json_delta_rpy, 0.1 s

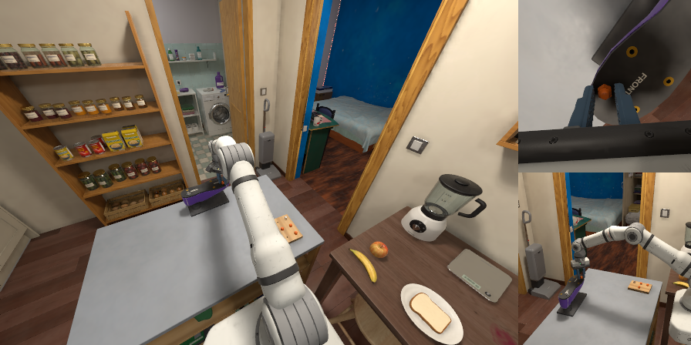R 761 -43 151, -1 0 -100, 71 70 -1, 24. Base. Camera 1 111 791, 71 -36 -61, -45 -89 0

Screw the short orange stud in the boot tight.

{"arm": {"grip": 0.00}}
